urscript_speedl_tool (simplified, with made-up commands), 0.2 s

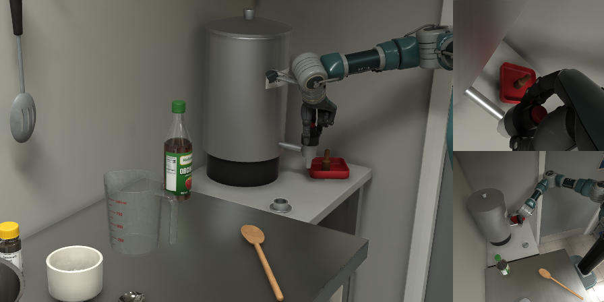R 239 628 1834, -1 100 0, 41 0 91, 42, tips 16 18 125, 24 75 126, 6 75 125, -9 43 56, -22 42 51. Base. Camera 776, 1 35 94, 100 -3 0

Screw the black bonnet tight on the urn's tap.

speedl(in_tool([0.001, 0.000, 0.004, 0.00, -0.01, -0.71]), a=5)
rq_move(135)
set_thumb([-0.001, -0.009, 0.001])
set_index([0.001, 0.013, 0.000])
set_middle([0.001, 0.012, 0.001])
set_ring([0.000, 0.000, 0.000])
set_little([0.000, 0.000, 0.000])
set_base([0.000, 0.000, 0.00])
